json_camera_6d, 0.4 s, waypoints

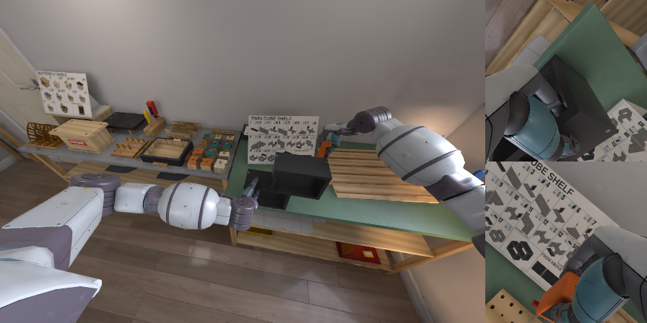R 417 -70 812, -1 71 71, -18 -70 70, 35, tips 22 29 153, 30 84 154, 6 84 154. L 63 108 771, 40 -64 65, 0 -71 -70, 10, tips 22 -36 155, 29 -66 154, 6 -67 152. Base. Camera 756, 0 -71 -71
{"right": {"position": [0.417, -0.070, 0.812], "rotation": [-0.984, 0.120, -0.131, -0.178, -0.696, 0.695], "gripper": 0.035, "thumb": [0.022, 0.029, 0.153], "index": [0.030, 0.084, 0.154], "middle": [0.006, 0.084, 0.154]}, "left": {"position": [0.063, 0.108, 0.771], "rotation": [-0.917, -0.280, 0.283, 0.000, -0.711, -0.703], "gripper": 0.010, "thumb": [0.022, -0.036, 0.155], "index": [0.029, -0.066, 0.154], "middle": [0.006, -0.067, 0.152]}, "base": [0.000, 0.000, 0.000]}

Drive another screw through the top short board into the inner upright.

{"right": {"position": [0.418, -0.090, 0.793], "rotation": [-0.984, 0.120, -0.131, -0.177, -0.697, 0.695], "gripper": 0.020, "thumb": [0.026, 0.070, 0.139], "index": [0.029, 0.056, 0.145], "middle": [0.006, 0.070, 0.148]}, "left": {"position": [0.063, 0.107, 0.771], "rotation": [-0.917, -0.281, 0.283, 0.000, -0.711, -0.703], "gripper": 0.000, "thumb": [0.024, -0.055, 0.150], "index": [0.029, -0.055, 0.150], "middle": [0.007, -0.062, 0.150]}, "base": [0.000, 0.000, 0.000]}
